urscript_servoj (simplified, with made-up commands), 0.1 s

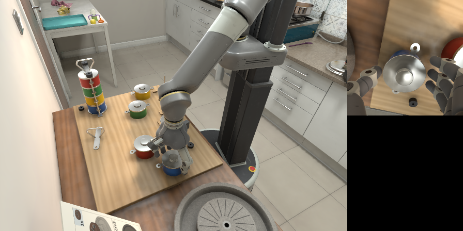R joints -75 58 -36 97 36 49 65, 440 422 63, 0 0 -100, 44 -90 0, 98, tips 0 -62 176, 30 59 178, 0 59 178, -30 59 178. Torso joints 855. Base. Camera 569 918 701, -19 -74 -64, -97 24 1
servoj([-1.3024, 1.0186, -0.6264, 1.6900, 0.6260, 0.8468, 1.1281])
rq_move(91)
set_thumb([0.000, -0.062, 0.176])
set_index([0.030, 0.059, 0.178])
set_middle([0.000, 0.059, 0.178])
set_ring([-0.030, 0.059, 0.178])
set_torso([0.855])
set_base([0.000, 0.000, 0.0000])

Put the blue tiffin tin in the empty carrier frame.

servoj([-1.3024, 1.0177, -0.6259, 1.6916, 0.6273, 0.8455, 1.1279])
rq_move(107)
set_thumb([0.000, -0.057, 0.176])
set_index([0.030, 0.054, 0.178])
set_middle([0.000, 0.054, 0.178])
set_ring([-0.030, 0.054, 0.178])
set_base([0.000, 0.000, -0.0003])
